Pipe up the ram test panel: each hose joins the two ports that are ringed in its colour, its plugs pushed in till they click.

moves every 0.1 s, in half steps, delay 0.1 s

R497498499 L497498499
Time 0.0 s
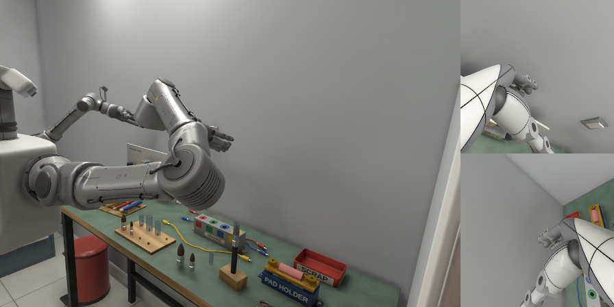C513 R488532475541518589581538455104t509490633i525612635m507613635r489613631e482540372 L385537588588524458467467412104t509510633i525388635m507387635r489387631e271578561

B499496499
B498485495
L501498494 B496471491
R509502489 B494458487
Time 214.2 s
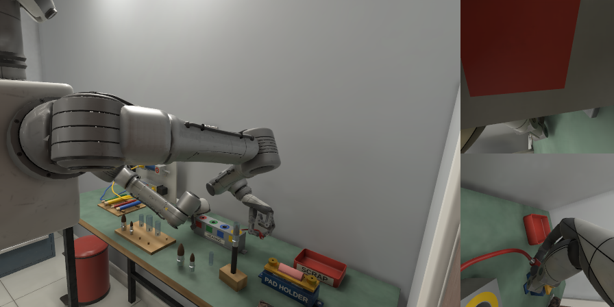C513 R533620465501586450600495493002t518537622i519563624m507549567r489547560e517534414 L466639539456565562421505439002t517464622i519439622m507453572r489455564e386572495

Rt500510497 Lt503472486m500499497
Rt500511497 Lt503472486r500499498
Rt500511496 Lt503472486m500499498r500499499
Rt500511496 Lt503472486m500499499r500499499
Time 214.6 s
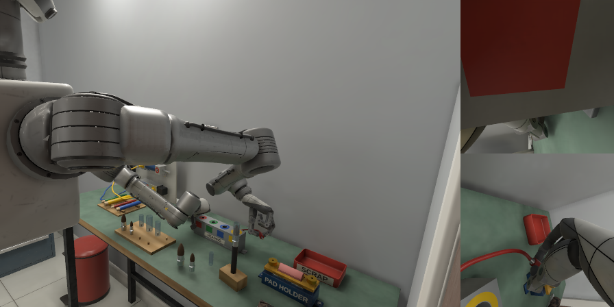C513 R533620465501586450600495493002t518537622i519563624m507549567r489547560e517534414 L466639539456565562421505439003t517464622i519439622m507452569r489454561e386572495

Rt500511496 Lt503472486
Rt499510497 Lt503472486
Rt499510497 L499496498t504471486i505522487
Rt499511497 L499486498t504471486
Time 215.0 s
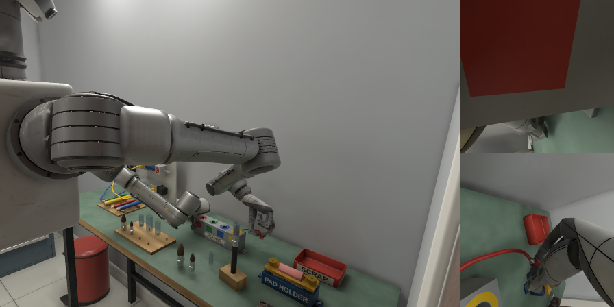C513 R533620465501586450600495493002t518537622i519563624m507549567r489547560e517534414 L466639539456565562421505439003t517464622i519439622m507451568r489453560e386572495

Rt499511496 L499468498t503473487i504521488
R496492498501498502500t499511496 L498452497t502478490i503517491m500500499r500499499
R493482497501492502500t499511496 L498436494500504500500t502484493i502511495m500499498
R492470498500484500500t499510497 L499426488500508500500t501487494i500509496m500500499e485464529
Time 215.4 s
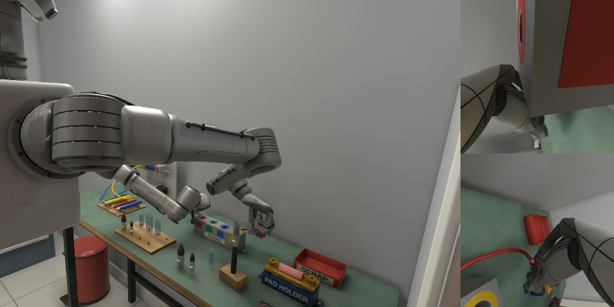C513 R533619465501587450600495494002t518537622i519563624m507549567r489547560e517533413 L466632538457566562421505439002t517463622i521439623m507451567r489453560e385570497

R489460498498476501500t499510497 L499422484500512500500t502486494i500511495e485460532
R487450499499470503500t499510497 L500424481501516502500t502483493i502514494m500500501r500501501e481460529
R486440500499466503500t499511496 L500424478501518502500t502480491i503516492m500500501e482462527
R484438498499464503500t499511496 L502424477499520503500t503477490i504519490e481460525
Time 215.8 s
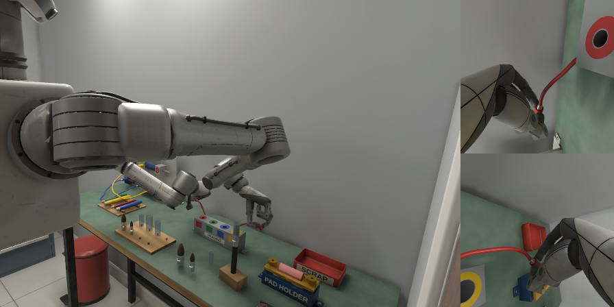C513 R531610465510587451599496514002t518537622i519563624m507549567r489547560e521526410 L467616535464565566415505448003t517464622i519438623m507451567r489453560e380562504

R486438497501464502500t499511496 L502424477499520503500t503475488i504521488e481458525
R486438497501464502500t499510497 L502424477500520500500t503472486i505523486e482458524
R486438497499464503500t499510497 L500424478500520500500t503475487i504521488e483458521
R484442498499464503500t499510497 L500428478499520503500t503472486i505523486e482458519
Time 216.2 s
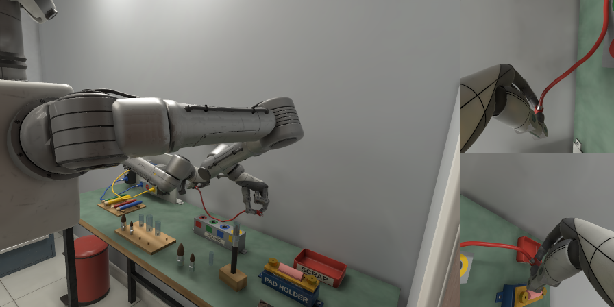C513 R529597466522587456591497540002t518537622i519563624m507549567r489547560e526515404 L468600531474565571408505462003t517464622i519439623m507451567r489454560e375553509

R484448498499464503500t499513495i503484491 L499436477499520503500t503474487i504522487e487462516
R484458498499464503500t500516494i504482489 L501450476500520500500t503476488i503519489e489470512
R484470498499464503500t500519492i504479487 L502464474500520500500t502481491i502514493
R483482497499464503500t500521491i505477485 L502478474500520500500t502486494i501510496m500500499r500499499
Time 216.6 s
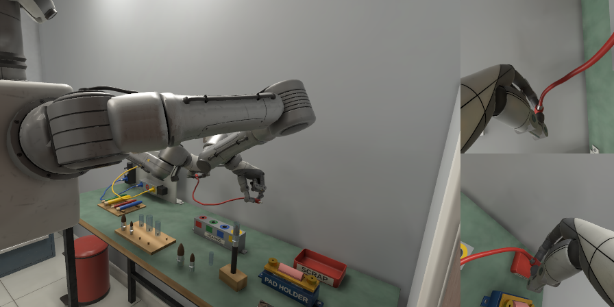C513 R526587466532587463577499564002t518538622i519563624m507549567r489547560e529505397 L469588526485565575403504476002t517463622i520439623m507451567r489454560e371545513

R483490497499464503500t501524490i506475483 L501486473500520500500t501487494i501509496
R482494498501464502500t501525489i505474482e511490473 L501492473499520503500t502487494m499500500
R482494498501464502500t501525489e510490475 L500494474499520503500t502487494m500500501r500500501
R482494498499464503500t501525489e512492471 L501496473500520500500
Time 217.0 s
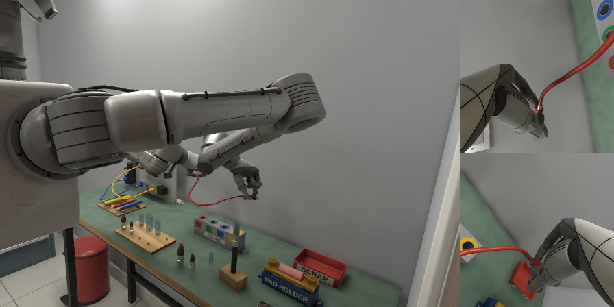C513 R523585466540587473557499582002t518538621i519562624m507549567r489547560e532502391 L470585520495565576400503491003t517464622i519438623m507451567r489453559e367542515

R483496497499464503500t501525489e512494468 L501496473500520500500
R484496498501464502500t501525489 L501494473498520501500
R484494498502462503500t501525489 L501494473500520500500
R485494496499462503500t501525489 L501494473500520500500
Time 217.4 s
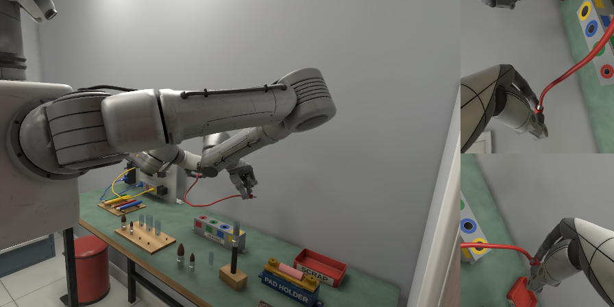C513 R520585467545588484532500595002t518538621i519562624m507549567r489547560e534501384 L471584515506565576400502506003t517464622i519438623m507451567r489453560e364541515

R483496497499464503500t501525489 L501494473500520500500
R484496498499464503500t501525489 L502494474498520501500
R484494498501464504500t501525489 L501496476499520503500
R483494497501464504500t501525489e506494470 L501494476501520502500t502486494
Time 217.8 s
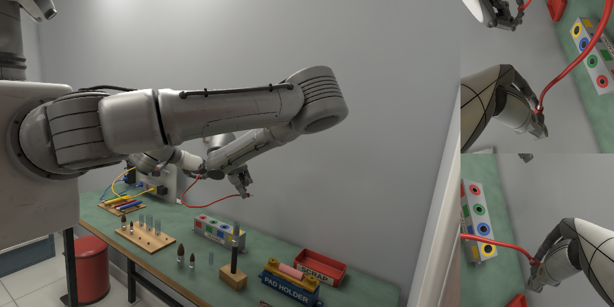C513 R517584467546588497505501600002t518538621i519562624m507549567r489547560e536500377 L472584509517565574402502521003t517464622i519438623m507451567r489453560e361539516

R483494497501462502500t501525489e506492470 L501494473500520500500t502486494
R486494497501462502500t501525489e504494473 L501494473498520501500t502486494
R486496497501464504500t501525489e504494473 L500496474498522501500t502486494
R487494499501464504500t501525489 L500494474500522500500t502486494
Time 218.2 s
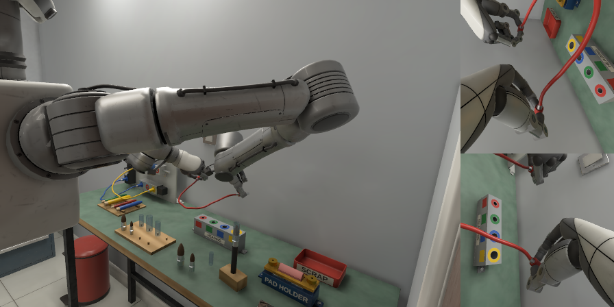C513 R514583467544589510477501597002t518538621i519562624m507549567r489547560e538499370 L473583504528565571407501536003t517464622i519438623m507451567r489453560e359537517

R484494498499462503500t501525489 L502494474500520500500t502486494
R484494498499464503500t501525489 L502494474500520500500t502486494
R484496498499464503500t501525489 L502494474498520501500t502486494i502509497e499480503
R487494499501466502500t501525489 L501494476498520501500t502486494
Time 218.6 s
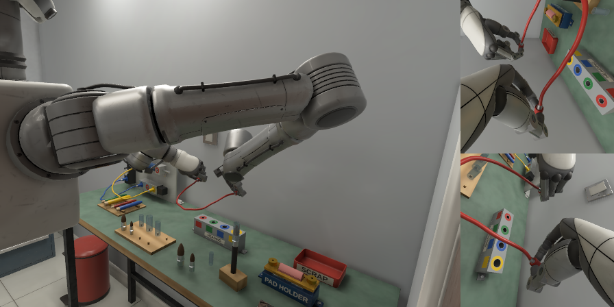C513 R510582467538590521451501587002t518538621i519562624m507549567r489547560e538496365 L474582498538565566413500550003t517464622i519438623m507451568r489453560e357535517

R489494498501468502500t501525489 L500496478500518500500t502485494i502510496r500501500
R489496498499474503500t501524490i506475483 L499496484500514500500t501487495i501510496
R493496500499482503500t500518493i504480487m500500499r500500499 L499496488500510500500t501487495
R494498499t499513496i503485491r500501498 Lt501487494
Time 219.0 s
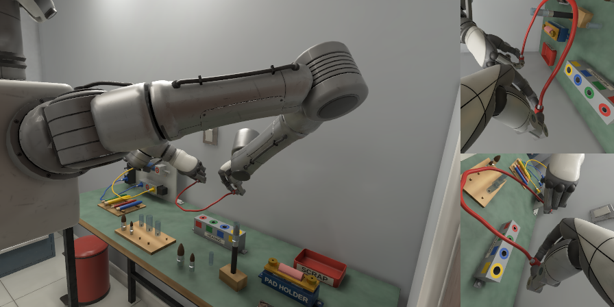C513 R508581468532590529434499575002t518538621i519562624m507549567r489547560e537492364 L475581494545565561420500560003t517464622i519438624m507451568r489454560e356532518

R496498498500496500500t499510497i503487493r500501499 L498498497500502500500t502487494
Rt499510497
Rt499510497m500500501r500499501 Lt502487495
Rt499511497 Lt501487495
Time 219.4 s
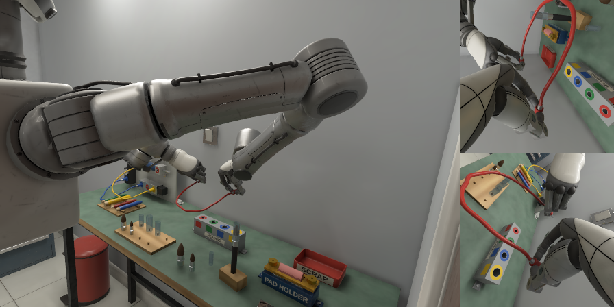C513 R508582468531590530431499573002t518537622i521562624m507549566r489548559e537491364 L475581493546565560421500561003t518463621i519437624m507451568r489454560e356532518

Rt499511496 Lt501488495i502511495
Rt499511496 L499498498t501488495
R497500499t499511496 Lt501488495
Rt499510497 Lt501488496
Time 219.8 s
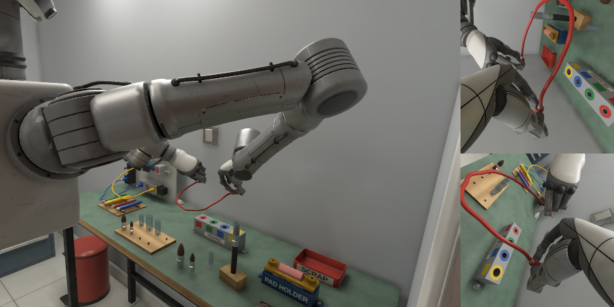C513 R508582468531590530431499573002t518537622i521562624m507549567r489547560e537491364 L476581493546565560421500561003t518463621i519437624m507451568r489454560e356532518

R497498499t500510497 Lt501488495
Rt500510497 Lt501488495
R496498498t500511496 Lt501488495
Rt500511496 Lt501488495
Rt500511496 Lt501488495
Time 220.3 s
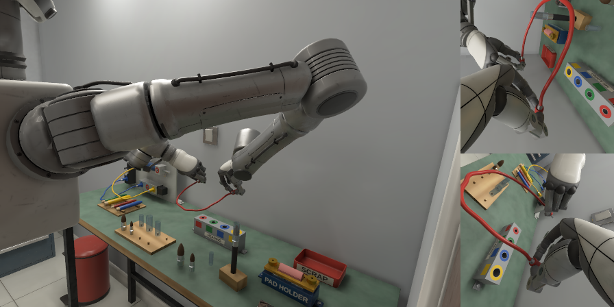C513 R508582468531590530431499573002t518537622i521562624m507549567r489547560e537491365 L476581493546565560421500561002t518463621i519437624m507451568r489454560e356532518

Rt500510497 Lt501488495
Rt500510497 Lt501488495
Rt500510497 Lt501488495
Rt500511496 Lt501488495i502511494
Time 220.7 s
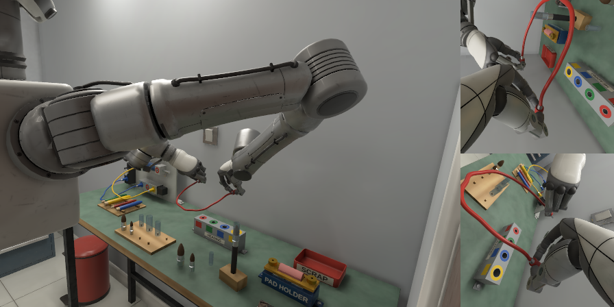C513 R508582468531590530431499573002t518537622i521562624m507549567r489547560e537491365 L476581493546565560421500561002t518463621i519437624m507451568r489454560e356532518

Rt501511496 Lt500488495
Rt501511497 Lt500488496
Rt501510497 Lt501488496i502511495
Lt501488496
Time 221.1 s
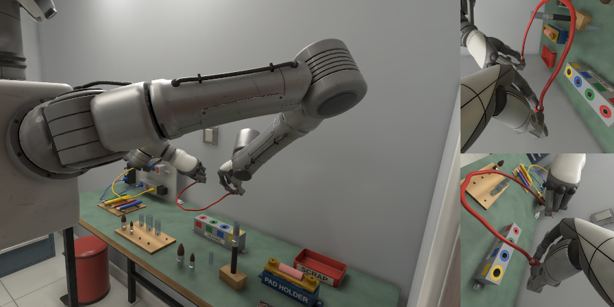C513 R508582468531590530431499573002t518537622i521562624m507549567r489547560e537491365 L476581493546565560421500561002t518463621i519438624m507451568r489454560e356532518

Lt501488495
Lt500488495
Lt500488495 B500504500
Lt500488496 B500511500
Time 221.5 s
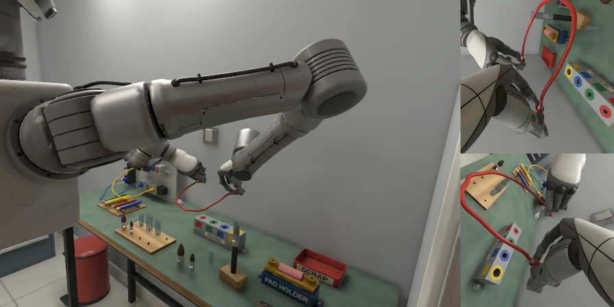C513 R508582468531590530431499573002t518537622i521562624m507549567r489547560e537491365 L476581493546565560421500561002t518463621i519438624m507451568r489454560e356532518

Lt500488496 B499520500
Lt500488496 B498530500
Lt500488495 B498539500
Lt500488495 B498546500
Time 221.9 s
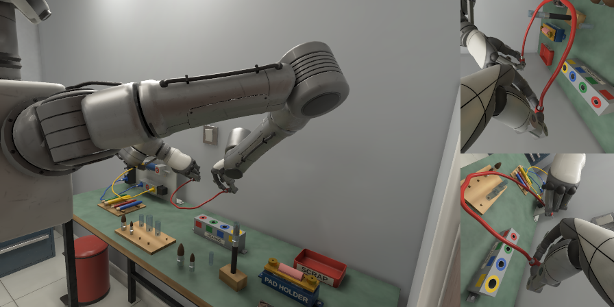C513 R500582473530591530431499573002t518537622i521562624m507549567r489547560e530491369 L468581499546565560421500561002t518463621i519438624m507451568r489454560e350532522

Lt500488495 B497552501
Lt500488496 B497558501
Lt500488496 B497563500
Lt500488496 B497567500
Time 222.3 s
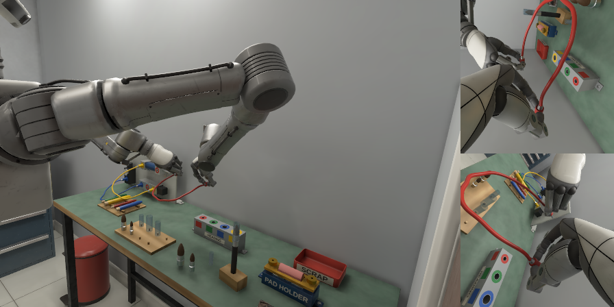C513 R480582487530590530431499573002t518537622i521562624m507549567r489547560e512491382 L448581512546565560421500561002t518463621i519438624m507451568r489454560e331532535

Lt500488495 B496569501
Lt500488495 B496570501
Lt500488495 B497570501
Rt503511496 Lt500488496 B497569500
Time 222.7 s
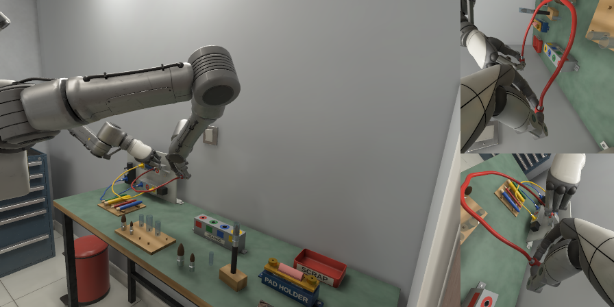C513 R455582504531590530431499573002t518537622i521562624m507549567r489547560e488491399 L423581530546565560421500561002t518463621i519437624m507451568r489454560e307532551

Lt500488496 B497566500
Lt500488495 B497561500
Lt500488495 B497556501
Lt500488495 B497550501
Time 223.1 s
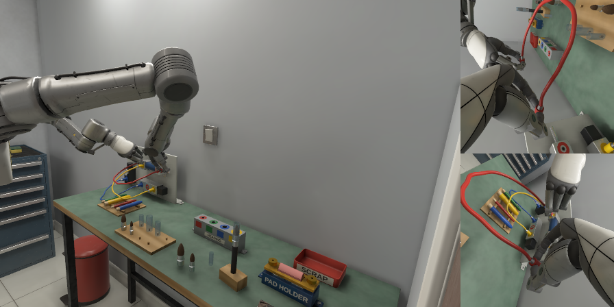C513 R432582520531590530431500573002t518538622i521562624m507549567r489547560e464491415 L400581546546565560421500561002t518463621i519437624m507451568r489454560e284532568

Lt500488495 B498543501
Rt503511497 Lt500488495 B498535500
Rt503511497 Lt500488495 B498526500
Rt503511497 Lt500488496 B499517500
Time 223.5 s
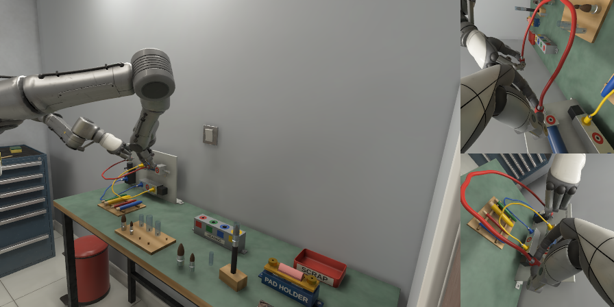C513 R417582530531590530431500572002t518537622i521562624m507549567r489547560e449491426 L385581556546565560420500561002t518463621i519437624m507451568r489454560e267532578

Rt504511496 Lt500488496 B500508500
Rt504511496 Lt500488495
Rt504511496 Lt500488495
Rt504511497 Lt500488495
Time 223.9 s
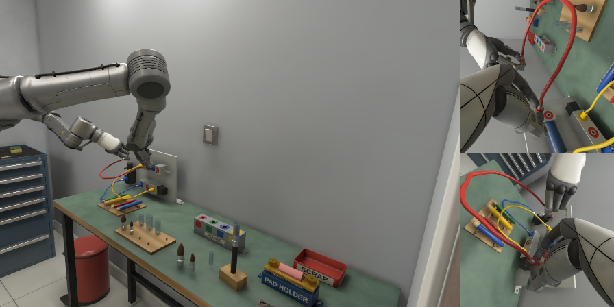C513 R415582532531590530431499572002t518538622i521562624m507549567r489547560e445491429 L383581557546565560420500561002t518463621i519437624m507451568r489454560e264532581

Rt504511497 Lt500488495
Rt504511497 Lt499488495
Rt504511496 Lt499489495
Rt504511496 Lt499489495
